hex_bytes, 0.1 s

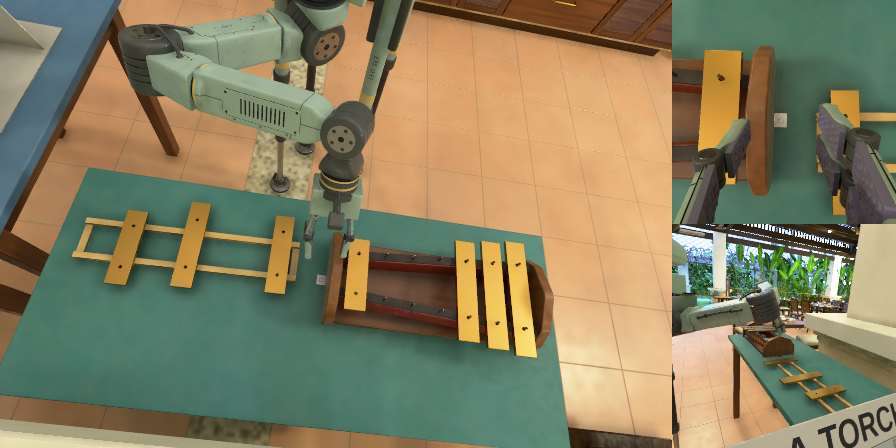R 69 665 245, -3 90 -43, -100 1 8, 54. Base. Camera 1592, 12 91 40, 99 -13 0

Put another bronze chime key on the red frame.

7E492C8038037F47FB8D3800800800
